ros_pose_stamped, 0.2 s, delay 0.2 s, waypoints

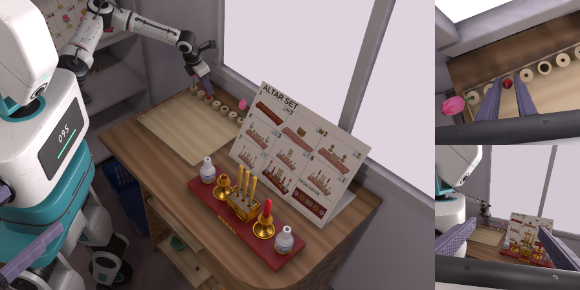R 221 -259 481, 37 92 -7, 93 -38 -4, 128. L 371 643 80, 26 21 -94, 63 -77 0, 26. Camera 629 -614 1089, -12 68 -72, 98 18 0
right_pose: {position: {x: 0.2214, y: -0.2590, z: 0.4806}, orientation: {x: -0.615, y: -0.396, z: -0.557, w: 0.393}}
right_gripper: {position: 0.1280}
left_pose: {position: {x: 0.3711, y: 0.6434, z: 0.0803}, orientation: {x: -0.928, y: -0.332, z: -0.158, w: 0.056}}
left_gripper: {position: 0.0260}

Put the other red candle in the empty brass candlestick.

right_pose: {position: {x: 0.2212, y: -0.2592, z: 0.4806}, orientation: {x: -0.617, y: -0.393, z: -0.559, w: 0.391}}
left_pose: {position: {x: 0.3720, y: 0.6441, z: 0.0776}, orientation: {x: -0.928, y: -0.332, z: -0.160, w: 0.057}}
left_gripper: {position: 0.0241}
